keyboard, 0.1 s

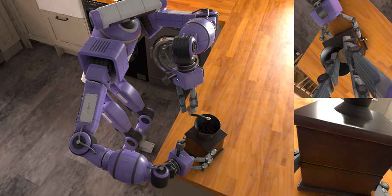R 162 998 595, 72 25 64, 67 0 -75, 115. L 114 783 643, 12 95 -29, -44 31 84, 15. Camera 1053, -5 74 67, 100 7 0

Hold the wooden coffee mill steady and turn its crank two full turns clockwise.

R> x10 L> d13 w11 i1 e7 l2 x1
